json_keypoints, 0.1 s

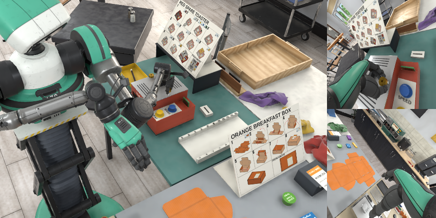R 482 87 520, 0 0 -100, 94 34 0, 96, tips 15 -12 123, 21 106 124, 4 106 125, -13 107 122, -28 104 102. L 15 590 210, 1 -1 -100, 65 -76 1, 20, tips 14 -28 125, 23 -63 126, 6 -64 126, -10 -43 56, -22 -42 51. Base. Camera 1060 -255 1320, -58 45 -68, 58 81 4
{"right": {"points": [481.9, 86.6, 640.3, 427.3, 67.2, 520.3, 536.5, 106.3, 520.3], "thumb": [15.0, -12.0, 123.1], "index": [21.1, 105.6, 124.2], "middle": [4.0, 106.3, 125.3], "ring": [-12.5, 106.7, 121.6], "little": [-28.1, 104.4, 102.2]}, "left": {"points": [14.1, 590.8, 329.5, 28.1, 574.9, 209.7, 1.9, 605.3, 209.4], "thumb": [14.3, -28.4, 124.7], "index": [23.3, -63.2, 125.8], "middle": [6.1, -63.8, 125.8], "ring": [-10.0, -43.2, 56.0], "little": [-21.8, -41.8, 50.9]}, "base": [0.0, 0.0, 0.000]}

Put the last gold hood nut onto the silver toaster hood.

{"right": {"points": [481.6, 86.6, 640.5, 427.0, 67.1, 520.5, 536.2, 106.2, 520.5]}, "left": {"points": [15.2, 590.8, 320.2, 24.2, 580.7, 200.3, 8.0, 599.6, 200.1], "thumb": [14.8, -39.9, 121.7], "index": [22.6, -58.2, 124.5], "middle": [5.9, -56.9, 123.0], "ring": [-10.1, -43.4, 55.9], "little": [-21.4, -41.7, 50.9]}, "base": [0.0, 0.1, 0.000]}
